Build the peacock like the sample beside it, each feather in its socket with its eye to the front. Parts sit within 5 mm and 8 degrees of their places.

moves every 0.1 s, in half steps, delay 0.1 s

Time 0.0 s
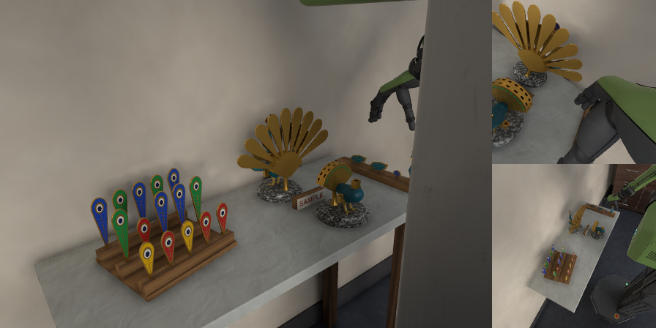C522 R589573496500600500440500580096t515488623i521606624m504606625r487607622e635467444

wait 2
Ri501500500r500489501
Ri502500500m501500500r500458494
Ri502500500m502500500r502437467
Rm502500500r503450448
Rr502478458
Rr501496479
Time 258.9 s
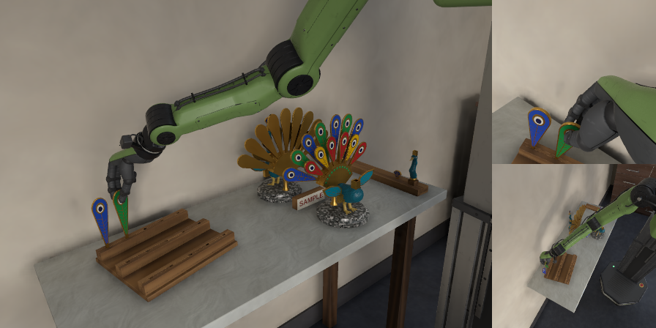C522 R420595453475596488428490568002t515539625i523556625m506555626r490540566e520528447

Rt500500499i500495500m500500499
Rt500502499i500497500m500498499
Rt501508498i500499499m500496498r500500499
Rt501513496i499498498m500495498r500500497
Rt501514496i499497498m500495498
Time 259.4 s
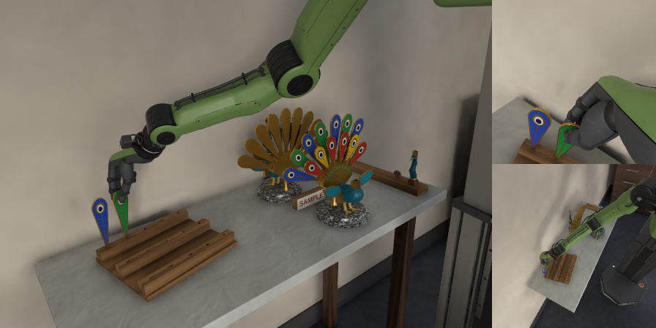C522 R419595453475596488428490568000t515540625i524555626m506554626r490540565e520528447

Rt501512496i499495498r500500497
Rm499494497r500500497
hold
Rt501511496r500500497
Rm500495498r500498499
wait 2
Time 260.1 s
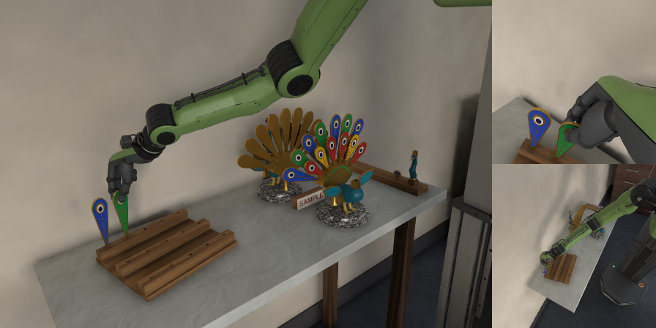C522 R420595453475596488428490568000t515540624i524555625m506555626r490538560e520528447

Rr500499500
Rr500499500
Rm500496498
hold
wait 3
R501488498
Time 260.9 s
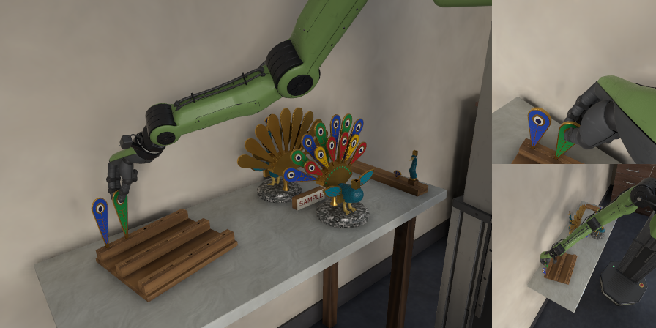C522 R419595453475596488428490568000t515541624i524555625m507555626r490537560e520528447

R501478498502502501500
R503470499
R505466498501502503500
R508462501503502503500
R513456506501502507500
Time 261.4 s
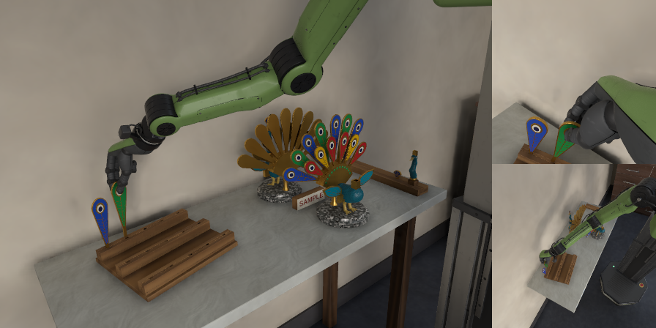C522 R420587453473596490429488569000t515541624i524555625m507555626r490537560e523527452

R526444516501498513500
R540434518499492522500
R556430502491480525500
R562434479483468525500
R559446454475458517500
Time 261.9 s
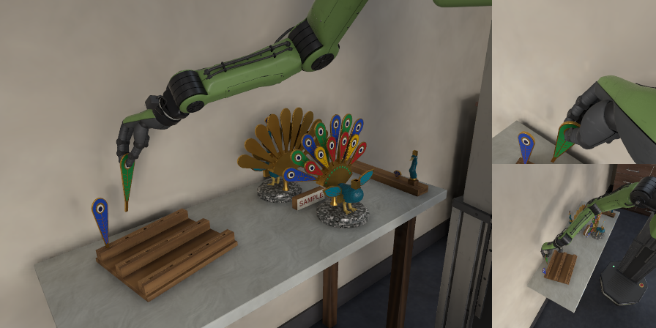C522 R432569453458588477422478559000t515541624i524555625m507555626r490537560e536514474

R549458436469456511500
R535466439467456505500
R520466450468460503500
R503466469474466504500
R492468483481474505500
